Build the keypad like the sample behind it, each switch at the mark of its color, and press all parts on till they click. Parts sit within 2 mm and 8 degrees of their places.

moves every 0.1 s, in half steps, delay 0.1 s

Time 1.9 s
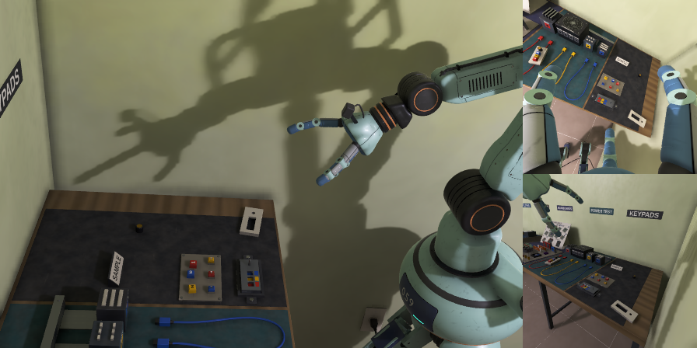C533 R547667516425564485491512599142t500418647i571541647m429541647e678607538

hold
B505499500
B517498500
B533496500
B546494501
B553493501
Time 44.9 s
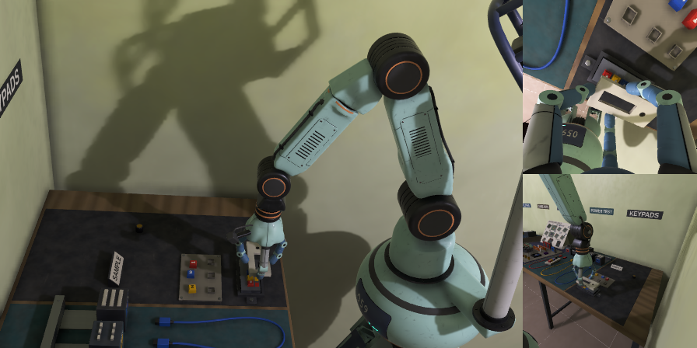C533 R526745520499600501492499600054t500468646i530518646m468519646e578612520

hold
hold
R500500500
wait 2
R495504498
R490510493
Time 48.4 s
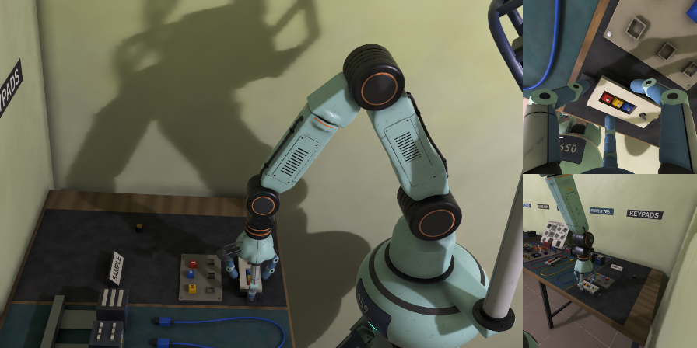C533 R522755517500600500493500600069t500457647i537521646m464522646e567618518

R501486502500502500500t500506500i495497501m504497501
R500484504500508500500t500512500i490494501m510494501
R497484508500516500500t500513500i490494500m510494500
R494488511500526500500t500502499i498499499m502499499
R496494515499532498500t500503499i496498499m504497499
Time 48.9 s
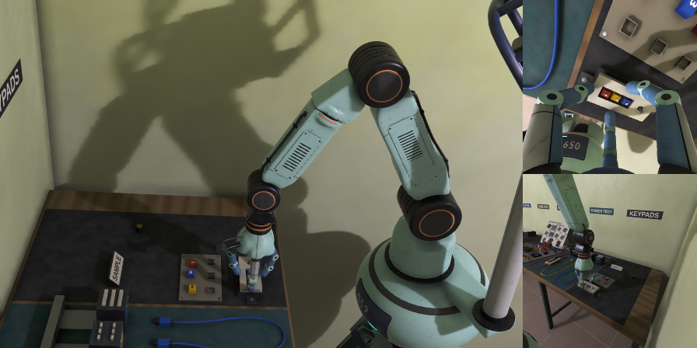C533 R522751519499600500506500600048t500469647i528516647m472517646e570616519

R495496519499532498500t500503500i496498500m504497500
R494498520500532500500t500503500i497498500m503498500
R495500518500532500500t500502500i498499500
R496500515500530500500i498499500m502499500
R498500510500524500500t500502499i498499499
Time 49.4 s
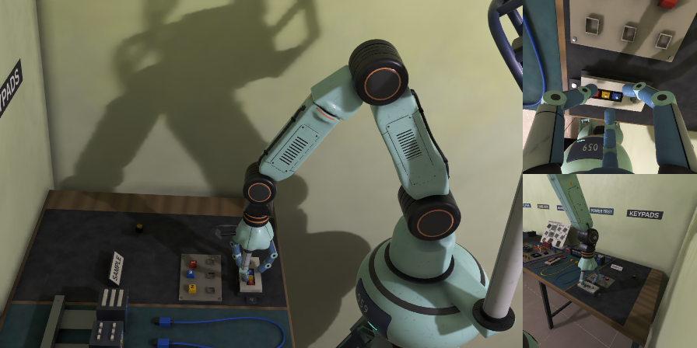C533 R521751523500600500533500594042t500471646i525514646m475515646e569616521

R498502505500518500500t500501500
Ri500500501m500500501
R500502500t500499501m499500500
R500502500500500500500
R500504500
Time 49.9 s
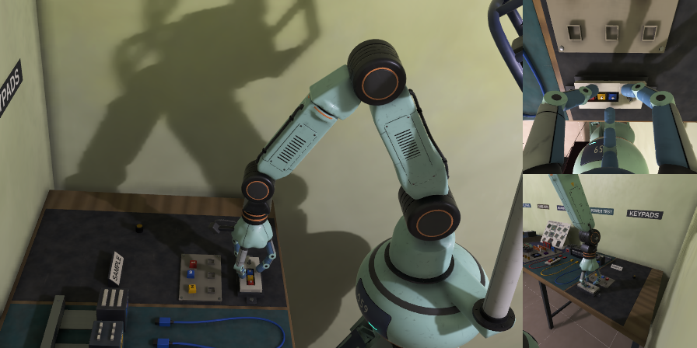C533 R520751524500600500543500590040t500472647i524514647m476514647e569617521

R500506500
R500510500
R500514500
R502518499
R502524499i501500500
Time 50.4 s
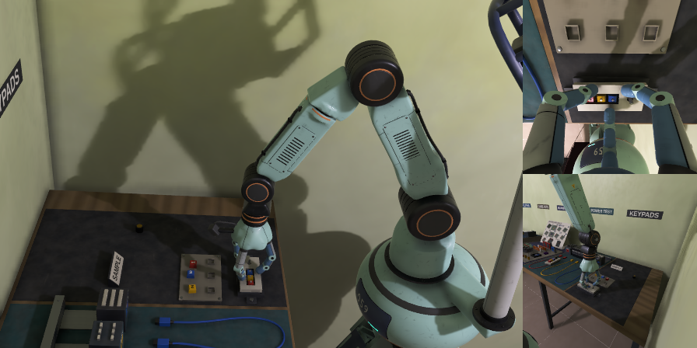C533 R520752524500600500543500590040t500472647i524514646m475514646e568617521

R502530499
R502532499t500501500i500499500m500501501
R503532501t500502500i498498500m501499501
hold
R502532499
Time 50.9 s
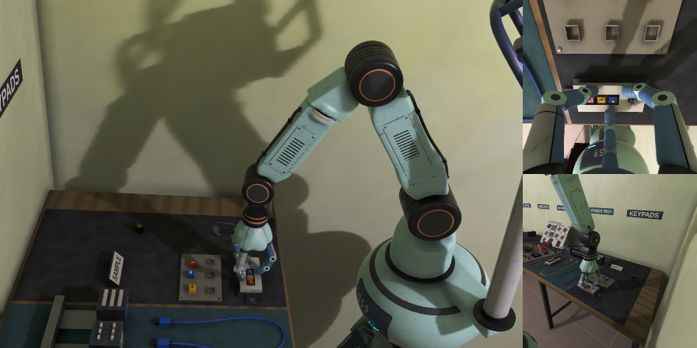C533 R520753524499600499543501590040t500472646i524515645m475514645e567617521

hold
hold
R503510501t500501500m501499501
R500488500t500503501i499498502m502498502
R484468498502492499500i498498501
R464456498500482500500t500503501i497498501m503498501
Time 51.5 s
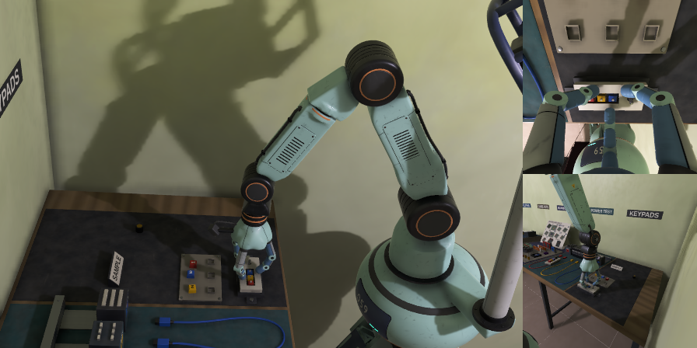C533 R519750524500600500541500591036t500475646i523513647m477513647e569616521

R437472497500472500500t500503500i496498500m504498500
R415492496500464500500i497498499m503498499
R401500493500458500500t500503499i497498499m503498499
R402502495500456500500
R417510495500462500500i498499499m502499499
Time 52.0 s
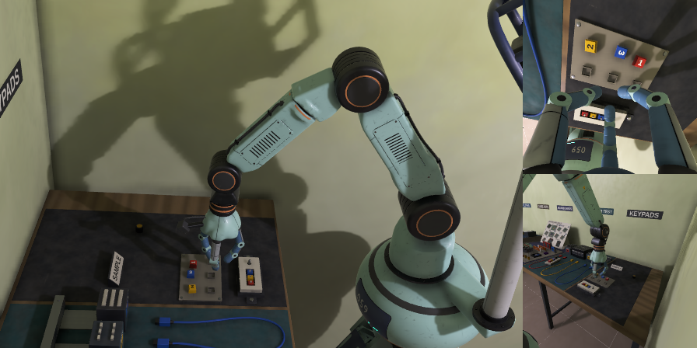C533 R496746523501600500507500600027t500479646i518510646m481511646e559624521

R437518497501472502500t500499501i501501501m500500501
R460520498499482503500i501501501
R479516498499492503500
R491512500
hold
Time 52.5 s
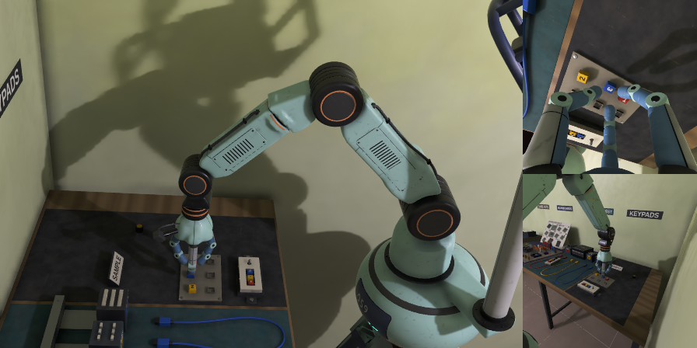C533 R486751523500600500493500600028t500478647i519511647m481511647e551630521

R500504500500500500500
hold
hold
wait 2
R502510499
R502520499
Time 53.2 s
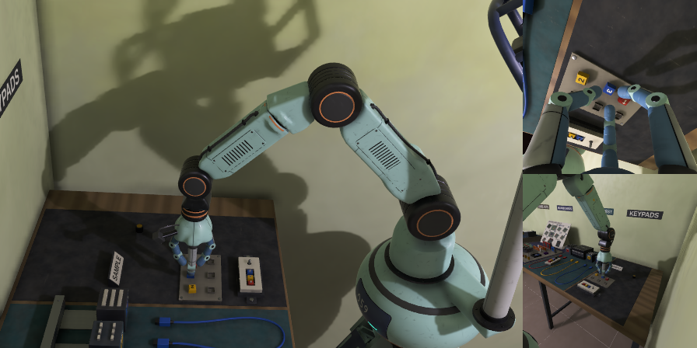C533 R486751523500600500492500600028t500478647i519511647m481511647e551631521

R502522499
R500518500
R500514500
R500510500
R500508500
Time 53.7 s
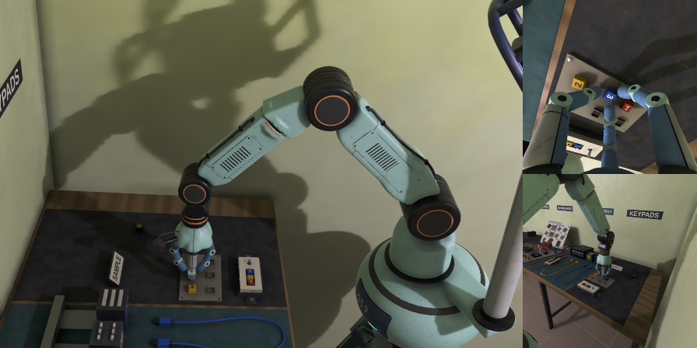C533 R486756523500600500492500600028t500478647i519511647m481511647e549633521

R500506500
hold
Rt500506500i496497500m505498500
hold
Rt500506500i495497500m505497500
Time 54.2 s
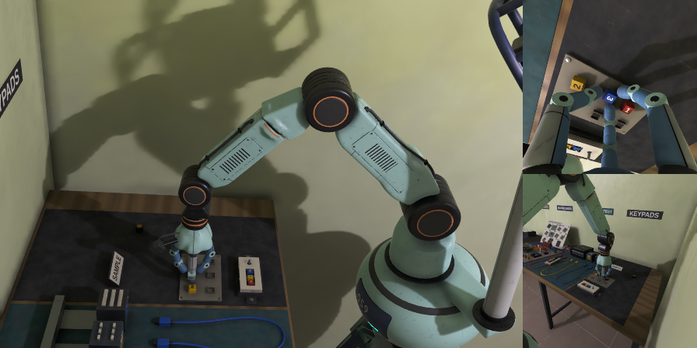C533 R486757523500600500492500600021t500482647i517509647m484509647e548633521

Rt500506500i495498500m505497500
Rt500502499i498499499m502499499
Rt500502498i497498498m503498498
hold
hold
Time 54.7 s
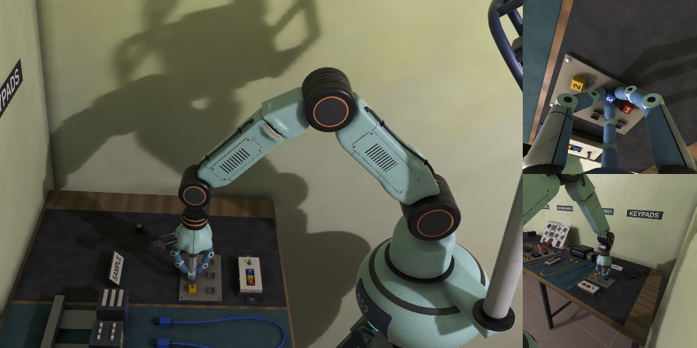C533 R486757523500600500492500600018t500484646i515508647m485509647e548633521

Ri497499499
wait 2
R500478500
R502456499500496500500
R512448501501486502500
R523454503500472500500
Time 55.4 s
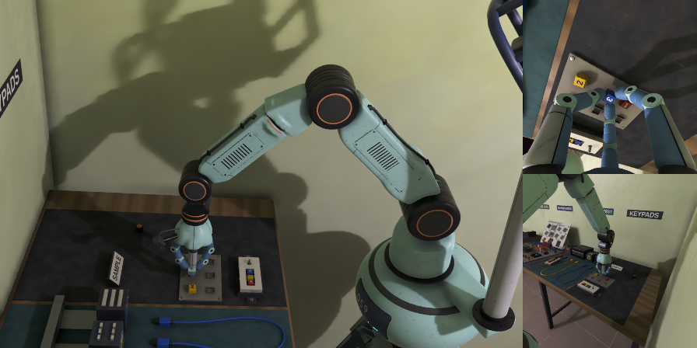C533 R487751522500600500490500599018t500484646i515509647m485508647e553629521

R537472504500454500500
R550492504500436500500
R560500507502424499500
R566500506502416499500
R570500506499410498500
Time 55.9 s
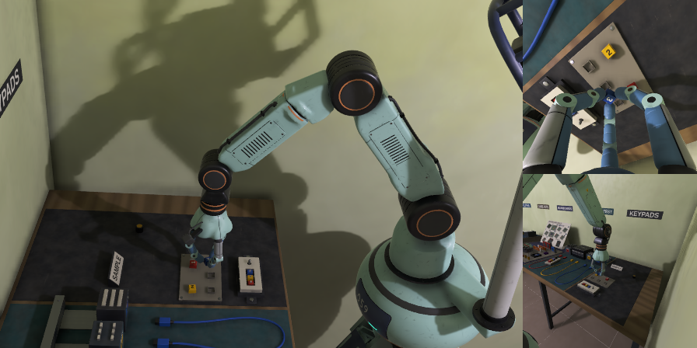C533 R501746524499600500432499574018t500484646i515509647m485508647e562621521

R569500507499412498500
R564500507502418499500
R559500505502422499500
R550500504500434500500m504499499
R537502504500452500500
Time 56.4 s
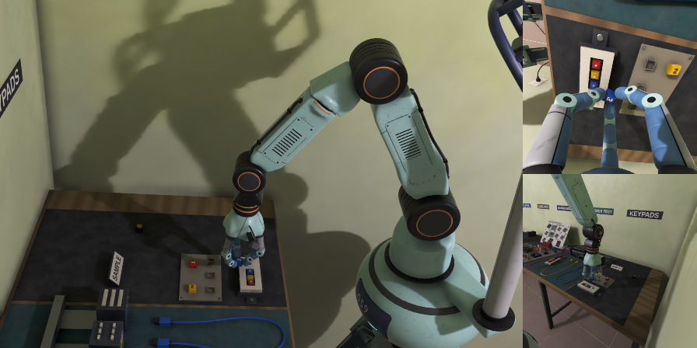C533 R517746525500600500401500512018t500484646i515509647m485508647e572615522

R523506503501470497500
R512512501501484497500
R504512500
R502508499
R500504500500500500500
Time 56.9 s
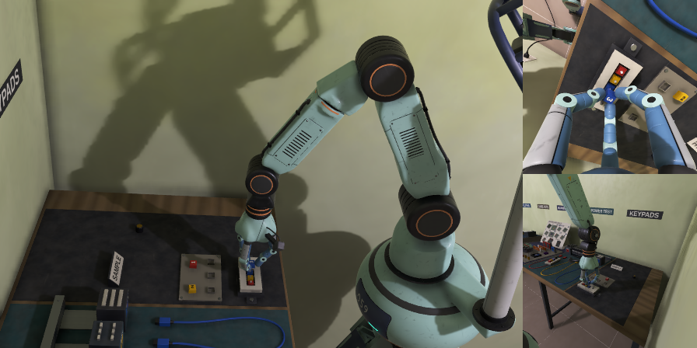C533 R522748526500600500400500492018t500484646i515509647m485509647e572615522

hold
hold
hold
hold
R498502501499496503500
R498506501501494506500
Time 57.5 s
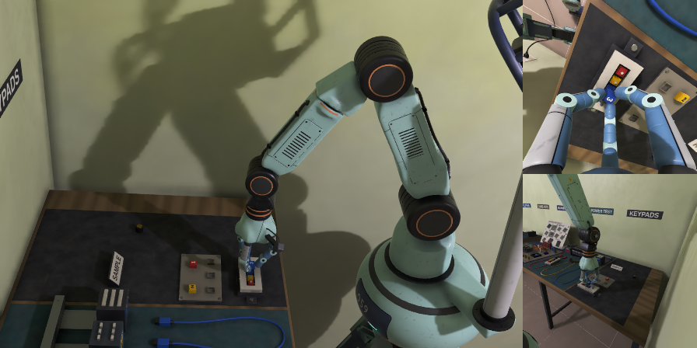C533 R522749526499600500400499490018t500484646i515509647m485509647e572615522

R501510502500496504500
R500510500
R498510501
R500508500
R500506500
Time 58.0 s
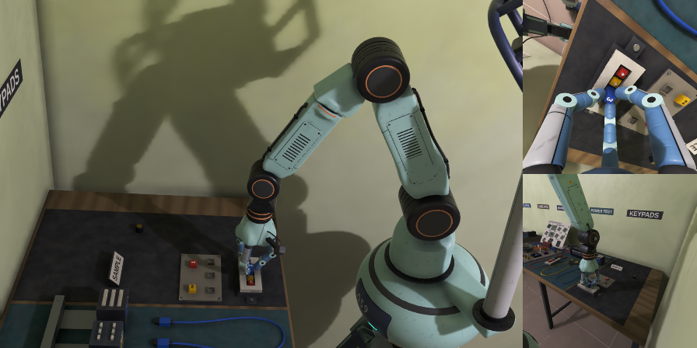C533 R522751526497600500401497489018t500484646i515509647m485509647e570616522

R500504500
R500504500
Rt500501500m503499499
Ri499499500m501500500
Rt500499500i501501500m499501500
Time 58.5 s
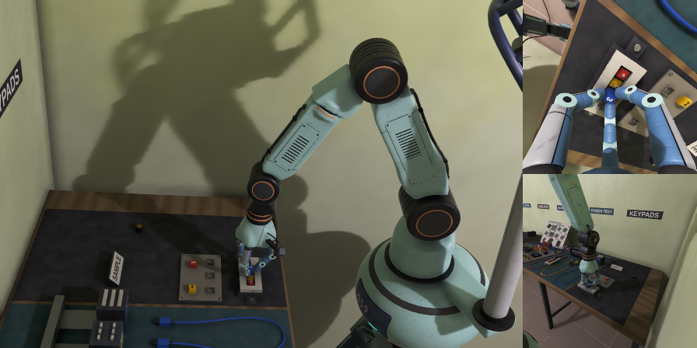C533 R522752526497600500401497489018t500484647i515509647m485509647e570616522

Rt500498500i502501500m498501500
hold
Ri501501500
Rt500497500i502501500m498501500
hold
hold
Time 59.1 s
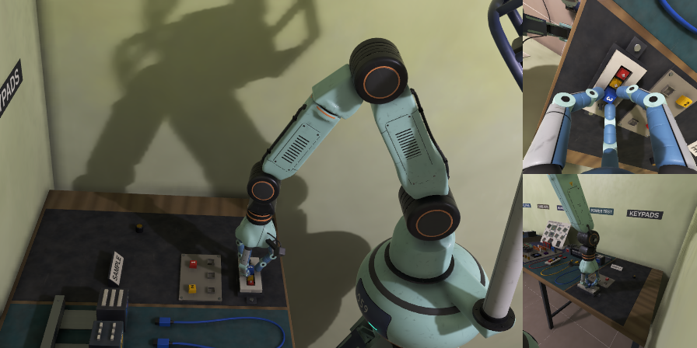C533 R522752526497600500401497489024t500480647i518510647m483510647e570616522

Rt500499500
hold
hold
R500492500
R500484500t500505500i495497500m505497500
R500482500
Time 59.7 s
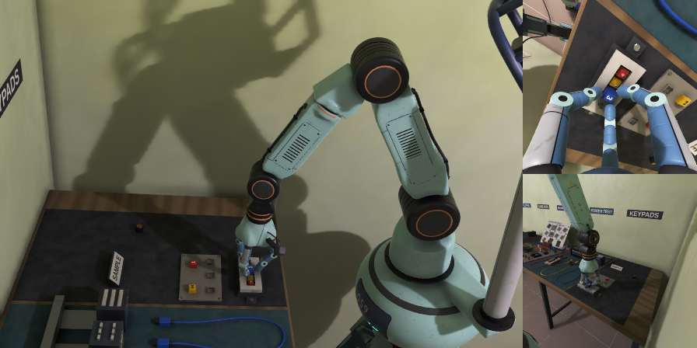C533 R522750526497600500401497489025t500480647i518510647m483510647e571615522

R500484500499500498500t500505500i495497500m505496500
R500488500t500505499i494497499m506496499
R500494500501500497500t500505500i494497500m506497500
R503496501501500497500t500505500i495497500m505497500
Rt500504501i495497500m505497500
